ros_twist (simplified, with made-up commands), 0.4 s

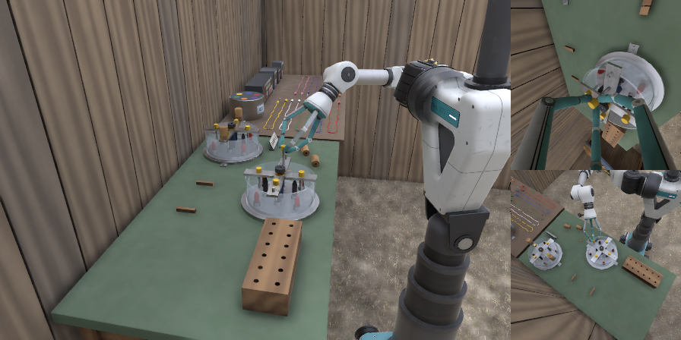R 374 -330 156, 65 35 -68, -71 61 -36, 15, tips 0 -15 199, 10 6 198, -13 8 199. Base. Camera 489 738 625, -2 -89 -45, -100 3 -2

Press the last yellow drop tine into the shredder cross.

twist: {linear: {x: 0.000, y: 0.002, z: -0.045}, angular: {x: -0.02, y: 0.04, z: 0.00}}
gripper: {position: 0.000}
thumb: {thumb_x: 0.000, thumb_y: 0.040, thumb_z: -0.017}
index: {index_x: -0.050, index_y: -0.028, index_z: -0.023}
middle: {middle_x: 0.045, middle_y: -0.031, middle_z: -0.023}
cmd_vel: {linear: {x: 0.000, y: 0.000}, angular: {z: 0.000}}
